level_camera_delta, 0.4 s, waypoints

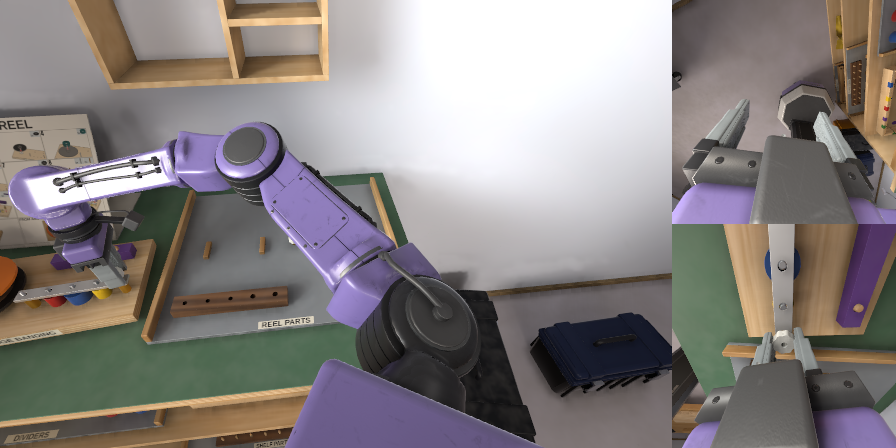R -437 514 386, 0 100 0, -37 0 93, 29. L -456 444 -188, 0 100 0, 39 0 92, 94. Base. Head -67 44. Camera 1394, 0 70 72, 100 0 0

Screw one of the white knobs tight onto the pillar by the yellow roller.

R501500499500539500495 L500500500 E501500
